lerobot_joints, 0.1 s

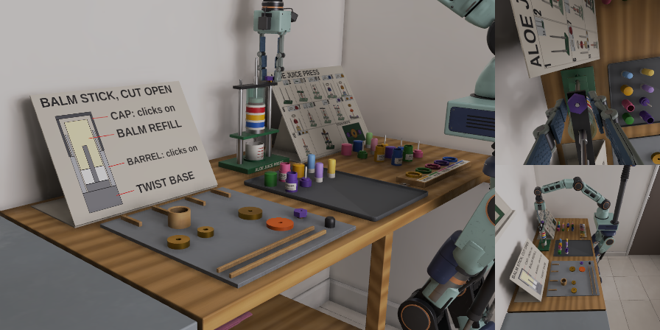R joints -20 50 -17 57 14 75 88, 657 135 271, 1 0 -100, -99 -12 -1, 39. Torso joints 385. Base. Camera -426 1430 441, 65 -72 -26, -74 -67 1
{"j1.pos": -20.3, "j2.pos": 49.6, "j3.pos": -17.1, "j4.pos": 57.0, "j5.pos": 13.7, "j6.pos": 74.7, "j7.pos": 88.5, "grip.pos": 28, "t1.pos": 384.8, "forward.pos": 0.0, "left.pos": 0.0, "turn_left.pos": 0.0}

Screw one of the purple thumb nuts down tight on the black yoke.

{"j1.pos": -17.7, "j2.pos": 49.2, "j3.pos": -11.8, "j4.pos": 56.7, "j5.pos": 9.6, "j6.pos": 74.6, "j7.pos": 64.3, "grip.pos": 28, "t1.pos": 384.8, "forward.pos": 0.0, "left.pos": 0.1, "turn_left.pos": 0.0}
